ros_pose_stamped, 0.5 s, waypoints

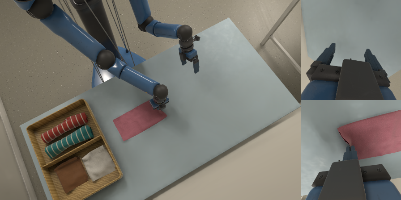R 597 68 37, 1 -8 -100, 0 -100 8, 3. L 507 326 143, 43 0 -90, -89 -17 -42, 94. Base. Camera 932 -106 1318, -29 12 -95, 49 87 -4
right_pose: {position: {x: 0.5967, y: 0.0680, z: 0.0371}, orientation: {x: 0.999, y: -0.002, z: 0.003, w: 0.038}}
right_gripper: {position: 0.0026}
left_pose: {position: {x: 0.5071, y: 0.3265, z: 0.1427}, orientation: {x: -0.747, y: 0.628, z: -0.167, w: 0.141}}
left_gripper: {position: 0.0938}
base: {forward: 0.0000, left: 0.0000, turn_left: 0.000}

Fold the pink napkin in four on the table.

right_pose: {position: {x: 0.5967, y: 0.0631, z: 0.0514}, orientation: {x: 0.999, y: -0.002, z: 0.002, w: 0.052}}
right_gripper: {position: 0.0000}
left_pose: {position: {x: 0.5071, y: 0.3266, z: 0.1426}, orientation: {x: -0.747, y: 0.628, z: -0.167, w: 0.141}}
base: {forward: -0.0001, left: 0.0000, turn_left: 0.000}
